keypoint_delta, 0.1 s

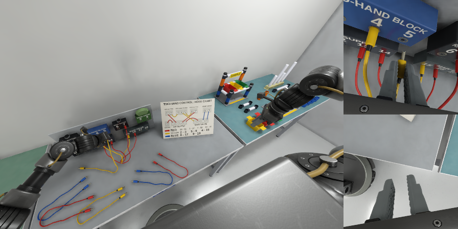R 441 470 393, -19 97 15, 64 0 77, 20. L -423 637 409, -8 76 65, 87 -26 42, 11. Base. Head -21 46. Camera 811, 0 72 70, 100 0 0

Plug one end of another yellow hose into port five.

R500500500 L500500500490503495510497505 B500500500
